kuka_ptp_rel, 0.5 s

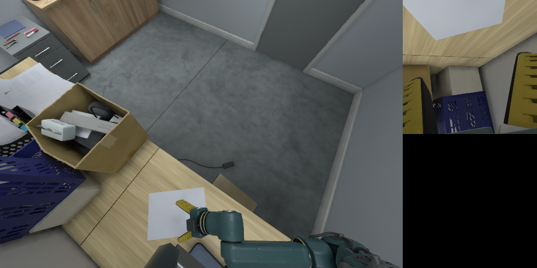R joints -31 -58 18 136 9 -49 167, 234 104 176, 56 48 -68, -65 76 0, 92. Torso joints 378. Base. Camera 231 -47 789, 20 -30 -93, -83 -55 0

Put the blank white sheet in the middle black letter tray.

PTP_REL {A1 -3.39, A2 11.42, A3 -4.19, A4 -17.99, A5 -2.57, A6 9.69, A7 3.63}
